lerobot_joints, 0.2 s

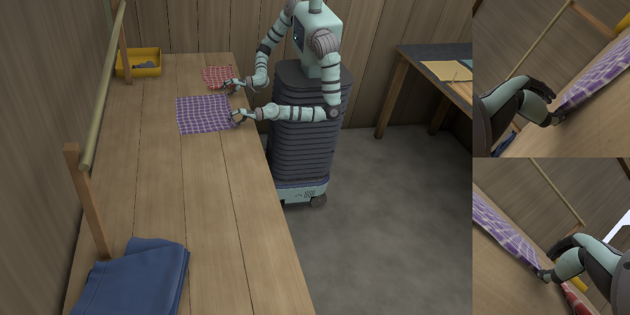R joints 32 18 -72 97 -25 -95 121, 456 -5 833, 72 0 -70, 70 -1 72, 30, tips 13 18 105, 17 61 105, 4 61 105. L joints -10 21 -9 110 -31 -18 59, 462 281 831, 71 0 -70, -70 -1 -71, 30, tips 13 -18 104, 18 -61 105, 3 -61 105. Torso joints 269. Base. Camera 711 1752 1893, -14 -74 -66, -99 15 4
{"right_j1.pos": 32.2, "right_j2.pos": 18.3, "right_j3.pos": -72.4, "right_j4.pos": 97.3, "right_j5.pos": -25.1, "right_j6.pos": -94.7, "right_j7.pos": 120.9, "right_grip.pos": 37, "right_thumb_x.pos": 13.2, "right_thumb_y.pos": 18.2, "right_thumb_z.pos": 104.6, "right_index_x.pos": 17.4, "right_index_y.pos": 60.9, "right_index_z.pos": 105.2, "right_middle_x.pos": 3.9, "right_middle_y.pos": 60.9, "right_middle_z.pos": 105.0, "left_j1.pos": -9.6, "left_j2.pos": 21.0, "left_j3.pos": -8.8, "left_j4.pos": 110.0, "left_j5.pos": -31.5, "left_j6.pos": -17.5, "left_j7.pos": 59.5, "left_grip.pos": 38, "left_thumb_x.pos": 12.9, "left_thumb_y.pos": -17.9, "left_thumb_z.pos": 104.2, "left_index_x.pos": 17.8, "left_index_y.pos": -61.1, "left_index_z.pos": 104.9, "left_middle_x.pos": 3.1, "left_middle_y.pos": -60.6, "left_middle_z.pos": 105.0, "t1.pos": 269.5, "forward.pos": 0.0, "left.pos": 0.0, "turn_left.pos": 0.0}

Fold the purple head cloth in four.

{"right_j1.pos": 31.0, "right_j2.pos": 19.0, "right_j3.pos": -73.3, "right_j4.pos": 100.7, "right_j5.pos": -23.8, "right_j6.pos": -97.2, "right_j7.pos": 120.3, "right_grip.pos": 37, "right_thumb_x.pos": 13.1, "right_thumb_y.pos": 18.3, "right_thumb_z.pos": 104.6, "right_index_x.pos": 17.4, "right_index_y.pos": 60.8, "right_index_z.pos": 105.2, "right_middle_x.pos": 4.0, "right_middle_y.pos": 60.8, "right_middle_z.pos": 105.0, "left_j1.pos": -12.1, "left_j2.pos": 22.0, "left_j3.pos": -9.0, "left_j4.pos": 112.8, "left_j5.pos": -30.5, "left_j6.pos": -18.4, "left_j7.pos": 59.6, "left_grip.pos": 38, "left_thumb_x.pos": 13.1, "left_thumb_y.pos": -18.0, "left_thumb_z.pos": 104.2, "left_index_x.pos": 17.8, "left_index_y.pos": -61.1, "left_index_z.pos": 104.9, "left_middle_x.pos": 3.8, "left_middle_y.pos": -61.6, "left_middle_z.pos": 105.0, "t1.pos": 269.5, "forward.pos": -0.1, "left.pos": -0.2, "turn_left.pos": 0.0}
